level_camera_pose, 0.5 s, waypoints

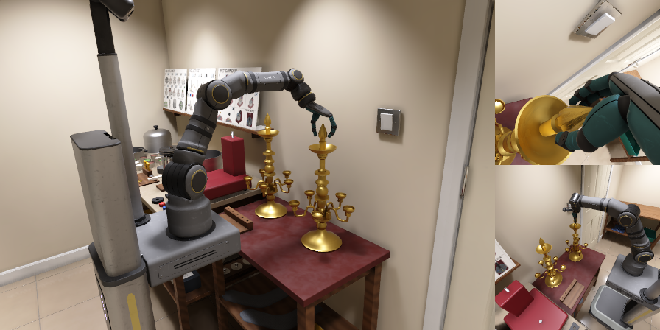R 252 269 1153, 0 100 0, 89 0 -46, 38, tips 12 13 104, 21 64 105, 6 64 105. Base. Camera 704, -2 31 95, 100 6 0
R563567538500600500589500454038t500500500i500500500m500500500 B500500500

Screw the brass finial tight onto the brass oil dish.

R563561538500600500593500464060t501487500i499514500m500514500
